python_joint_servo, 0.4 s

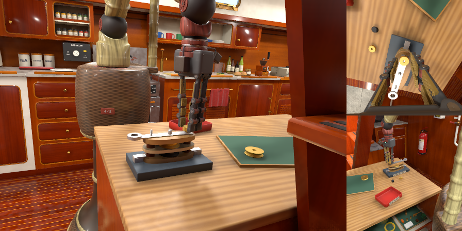R joints -25 37 25 70 0 48 78, 658 290 118, 0 -1 -100, 80 60 0, 34. Torso joints 328. Base. Camera 1246 190 285, -96 10 -25, 9 99 6
arm.servo_j([-0.434, 0.641, 0.442, 1.224, -0.007, 0.831, 1.363])
arm.gripper.move(0.034)
torso.move(0.328)
base.move(0.000, 0.000, 0.000)

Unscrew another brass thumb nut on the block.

arm.servo_j([-0.435, 0.638, 0.446, 1.225, -0.010, 0.827, 2.347])
